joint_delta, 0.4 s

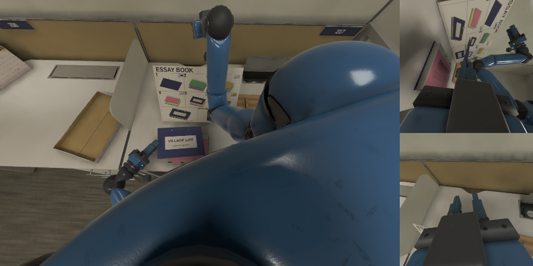R joints 17 34 133 0 -109 0, 585 -373 1119, 81 -25 -53, -30 -96 0, 29. L joints 4 -24 126 80 -76 9, 358 22 872, 33 -94 -12, -3 -14 99, 2. Torso joints 553. Base. Head -34 66. Camera 79 -33 1455, 33 -22 -92, -56 -83 0

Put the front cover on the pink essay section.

L472493381558472358498 B500500500 E501500
